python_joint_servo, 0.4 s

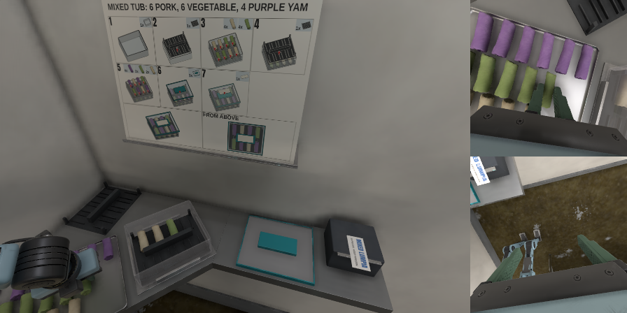R joints 9 113 9 134 104 -72 46, 328 -362 1023, 0 0 -100, 0 -100 0, 110. L joints 73 87 -88 129 41 -69 105, 338 452 827, 25 27 -93, 73 -68 -1, 20. Torso joints 455. Base. Head 14 35. Camera 170 21 1388, 80 20 -57, 24 -97 0
right.servo_j([0.150, 1.981, 0.165, 2.345, 1.824, -1.250, 0.811])
right.gripper.move(0.110)
left.servo_j([1.266, 1.512, -1.527, 2.260, 0.716, -1.206, 1.827])
left.gripper.move(0.020)
torso.move(0.455)
base.move(0.000, 0.000, 0.000)
head.move(0.242, 0.610)

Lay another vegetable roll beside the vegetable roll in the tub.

right.servo_j([0.149, 1.981, 0.165, 2.344, 1.824, -1.250, 0.811])
left.servo_j([1.341, 1.555, -1.428, 2.333, 0.859, -1.316, 1.755])
left.gripper.move(0.016)
